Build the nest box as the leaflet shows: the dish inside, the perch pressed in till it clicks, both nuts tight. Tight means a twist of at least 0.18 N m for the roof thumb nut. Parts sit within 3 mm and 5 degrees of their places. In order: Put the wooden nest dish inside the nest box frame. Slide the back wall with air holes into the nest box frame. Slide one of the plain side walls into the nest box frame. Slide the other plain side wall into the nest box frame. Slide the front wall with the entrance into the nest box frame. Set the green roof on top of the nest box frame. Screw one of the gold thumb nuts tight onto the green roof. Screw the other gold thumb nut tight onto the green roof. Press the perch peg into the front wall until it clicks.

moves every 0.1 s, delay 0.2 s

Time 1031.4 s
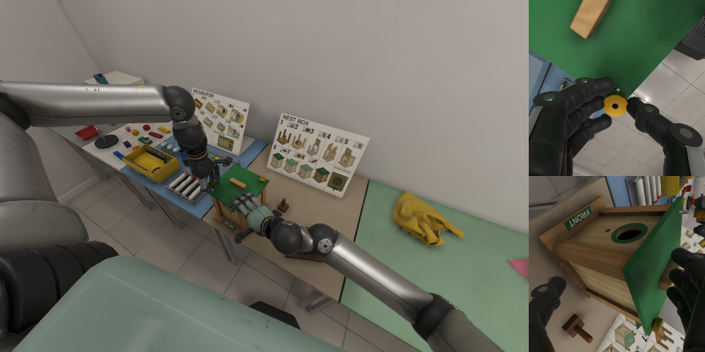C548 R490637331452561563463421548110t500436645i523563647m500563647r477563647e595619254 L455624352499600506498506400020t500518645i523488645m500481647r477488644e393532316 E520548

R498511502 L500503498
R500511499 L500503498
R501510498e503498500 L501504499
R501512498 L501505499
R501512499m500497501r500497501 L500505499
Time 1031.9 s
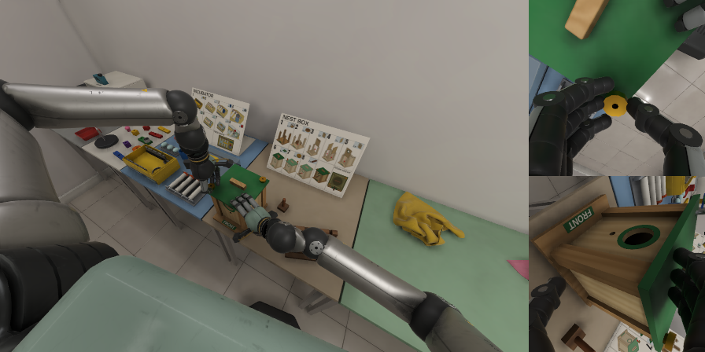C548 R488643333452560564464420548112t500436645i523565646m500565646r477565646e594619254 L455627351498600507498507400020t500518645i523488645m500481647r477488644e393533317 E520548

R501511499i500494502m500494502r500494502
Ri500492502m500492502r500492502
Ri500490503m500490503r500490503
Ri500488503m500488503r500489503
Ri500487503m500487503r500488503 L501499499
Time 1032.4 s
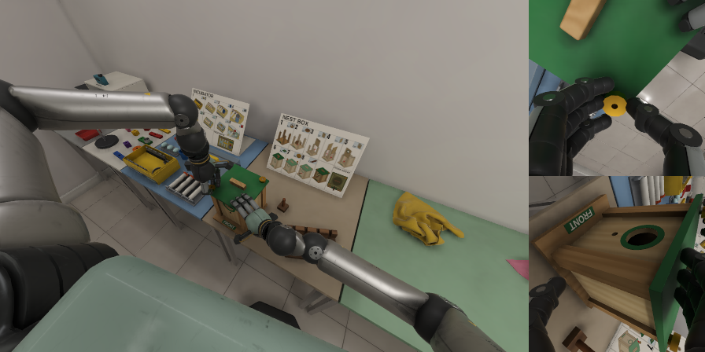C548 R488645334451558565465419546116t500436644i523570645m500569645r477569645e595619254 L455629352498600507498507400020t500518645i523488645m500480647r477488644e394534318 E520548

Ri500486503m500486503r500487503 L500499499498500499500
Ri500485503m500486503r500486503 L500499499497500499500
Ri500485503m500485503r500485503 L499500499496500499500
Ri500484504m500485504r500485504 L499500500496504500500
Rm500484504r500485504 L499500499498524501500
Ri500484504r500484504 L499500499500547501500e503496501
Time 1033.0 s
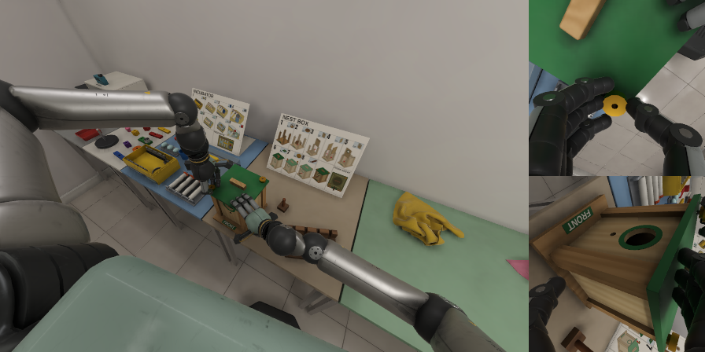C548 R488645334451558565465418546114t500435644i523567645m500567645r477567645e595619254 L455629352500600503498503400020t500518645i523488645m500480647r477488644e393534318 E520548

R501511498i500484503m500484503r500484503 L500500499500557500500
Ri500484503m500484503 L500500499499558500500
Ri500484503m500484503r500484503 L500500499500560501500e503494501
Ri500484503m500484503 L501500499500559501500
Ri500484502 L501500499500558501500
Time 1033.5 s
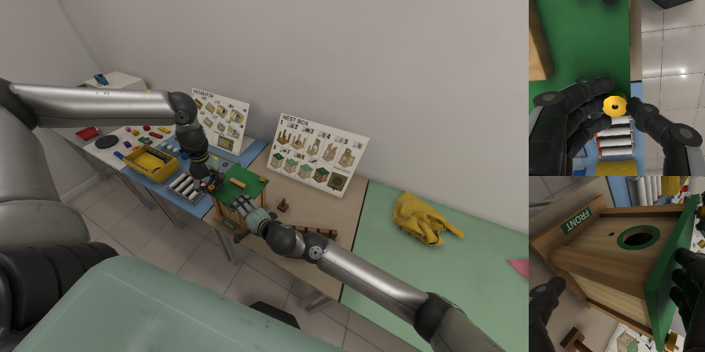C548 R488644334451557565465418546112t500436645i523565646m500565646r477565646e595619254 L454629352500600501426500432020t500518645i523488645m500480647r477488644e394533318 E520548

Ri500484502m500484502r500484502 L501500499500560501500e502496501
Ri500483502 L501500498500559501500
Rm500484502 L501500498500559501500e503494501
L501500498500560501500
Rr500485502 L501500498500559501500e503494501
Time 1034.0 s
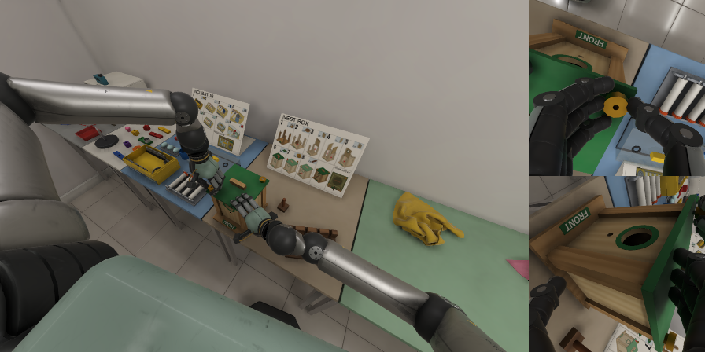C548 R488644334450557565466418546110t500436645i523563646m500563647r477563647e595619254 L454629352499600501407499537020t500519645i523488645m500481646r477488644e395530318 E520548

L501500498500558500500
L501500498499560501500e500505502
L501500498500559501500
L501500498500560501500e502498501
Rm500485503 L501500498500559500500
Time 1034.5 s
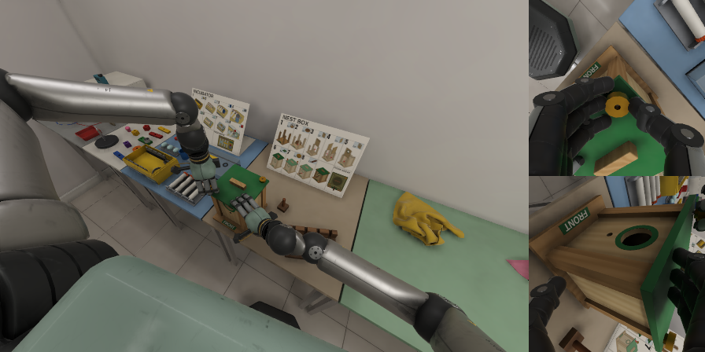C548 R487644334450557565466418546109t500436645i523563646m500563646r477563646e595619254 L454629352499600501493499600020t500520645i523488645m500483646r477488644e396529319 E520548

Ri500485503 L501500498500558500500
L500500498500559501500
Rr500485503 L500500498500559501500
L501500497500559501500
L500500497500560501500
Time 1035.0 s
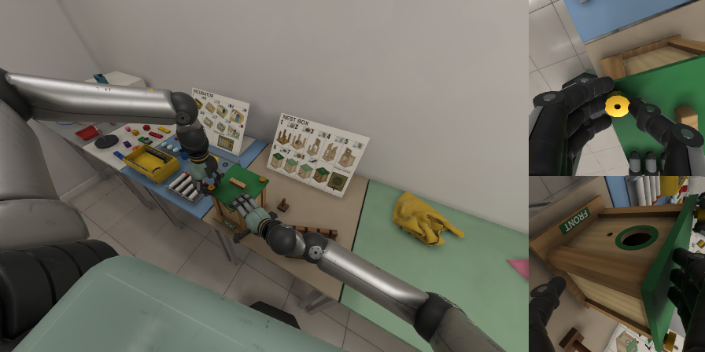C548 R488644334450557565466418546110t500436645i523563647m500563647r477563646e595618254 L454629352499600501587500549020t500520645i523488645m500482646r477488644e396528318 E520548

L500500498500559500500
Rm500485502 L500500498499558500500t500493498m500507498e499506501
L500499498500551501500t500498499m500503499
L499500498500545501500t500501500m500501500
L500500499500531500500t500502500i500499500m500501500r500499500e502494500
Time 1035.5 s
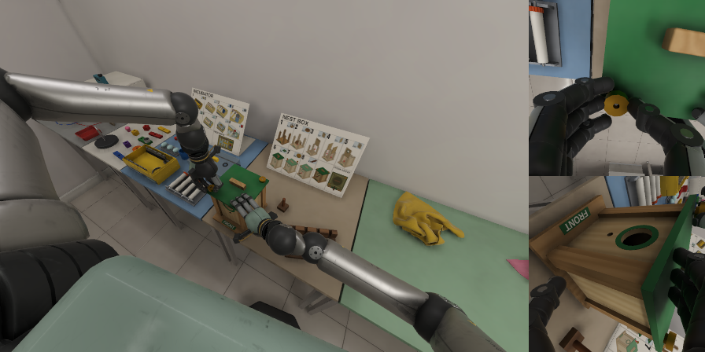C548 R487644334450557565466418546110t500436645i523563647m500563647r477563647e595619254 L454629352499600501583501444020t500519645i523488645m500481647r477488644e395529318 E520548

Ri500485502m500485502r500485502 L500500499500494500500i500498500m500501500r500498500
L501499500500458500500t500502500m500500499
L501499500500444499500t500503500i500496500m500498499r500496500
L500500500500441500500t500506500i500491501m500494499r500491501
Ri500485502 L500500499500441500500t500507500i500489502m500492500r500489502
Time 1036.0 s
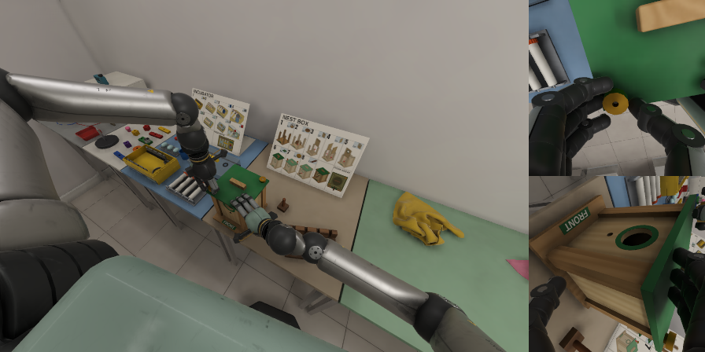C548 R487644334450557565466418546109t500436645i523563647m500563647r477563647e595619255 L454629352499600501573501432024t500521645i523487645m500479647r477487644e396529319 E520548

L501499499500441500500i500490502m500495501r500490502
L501499499500441499500i500494501m500498500e500502500
L500499500500441500500
L500499500500441500500m500501500r500498500e501499501
L501500500500441500500i500499500
